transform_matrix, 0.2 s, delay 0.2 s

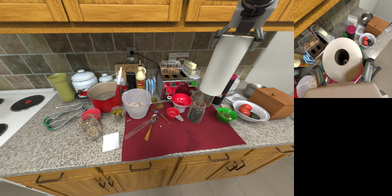R 580 100 1334, 64 -11 -76, -17 -99 -1, 105. Base. Head 23 38. Camera 60 234 1412, 73 31 -61, 39 -92 0
matrix: 0.745 -0.172 0.644 0.580 -0.135 -0.985 -0.107 0.100 0.653 -0.007 -0.757 1.334; gripper: 0.105
base: 0.000 0.000 0.000
head: 0.402 0.662

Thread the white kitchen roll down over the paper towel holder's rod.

matrix: 0.744 -0.175 0.645 0.580 -0.135 -0.985 -0.111 0.100 0.655 -0.004 -0.756 1.334; gripper: 0.104
base: 0.055 -0.099 -0.230
